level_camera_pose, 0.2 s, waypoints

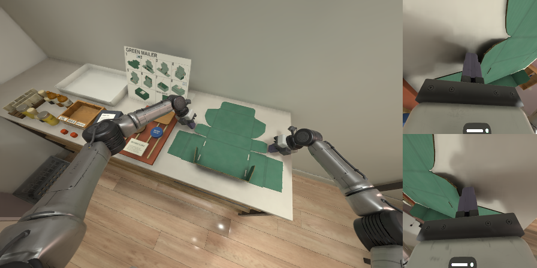R 364 630 304, -42 89 15, 84 45 -30, 0. L -52 629 452, 42 90 -14, 84 -44 -30, 0. Base. Head 18 58. Camera 1471, 0 85 53, 100 0 0
R591657326458589515584545470000 L487657363542590486584456470000 B500500500 E500500

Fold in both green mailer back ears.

R589658326453587517582550470000 L489658362546587484582452470001
